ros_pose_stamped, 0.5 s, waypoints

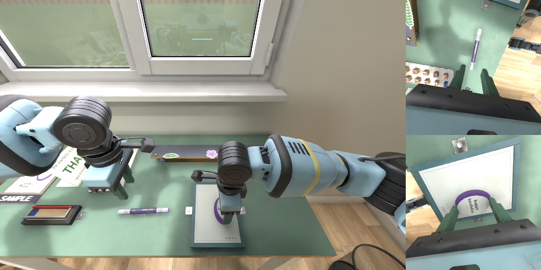R 439 -68 34, 0 0 -100, 100 1 0, 71. L 439 200 143, 1 0 -100, -100 -1 -1, 36. Base. Camera 224 0 499, 77 0 -64, 0 -100 0
right_pose: {position: {x: 0.4387, y: -0.0681, z: 0.0338}, orientation: {x: 0.705, y: 0.709, z: -0.002, w: 0.001}}
right_gripper: {position: 0.0710}
left_pose: {position: {x: 0.4388, y: 0.1995, z: 0.1429}, orientation: {x: -0.711, y: 0.703, z: -0.002, w: 0.004}}
left_gripper: {position: 0.0362}
base: {forward: 0.0000, left: 0.0000, turn_left: 0.000}

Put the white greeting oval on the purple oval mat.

right_pose: {position: {x: 0.4374, y: -0.0674, z: 0.0242}, orientation: {x: 0.708, y: 0.706, z: 0.002, w: -0.002}}
right_gripper: {position: 0.0686}
